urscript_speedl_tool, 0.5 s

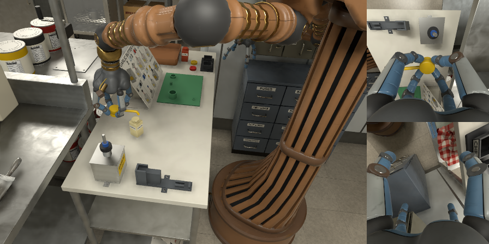R 410 827 1651, -9 100 5, -25 -7 97, 195, tips 0 -110 179, 109 0 179, 0 109 179, -109 0 179. L -237 628 793, -7 100 0, -78 -5 -62, 34, tips 0 26 177, 28 0 178, 0 -28 179, -26 0 178. Base. Camera 926, 2 65 76, 100 -4 0

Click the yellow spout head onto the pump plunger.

speedl(in_tool([0.001, -0.001, -0.001, 0.00, 0.00, 0.00]), a=5) # right
rq_move(0) # right
set_thumb([0.000, 0.000, 0.000]) # right
set_index([0.000, 0.000, 0.000]) # right
set_middle([0.000, 0.000, 0.000]) # right
set_ring([0.000, 0.000, 0.000]) # right
speedl(in_tool([0.049, 0.128, 0.038, 0.10, 0.06, 0.21]), a=5) # left
rq_move(230) # left
set_thumb([0.000, 0.000, 0.000]) # left
set_index([0.000, 0.000, 0.000]) # left
set_middle([0.000, 0.000, 0.000]) # left
set_ring([0.000, 0.000, 0.000]) # left
set_base([0.000, 0.000, 0.000])
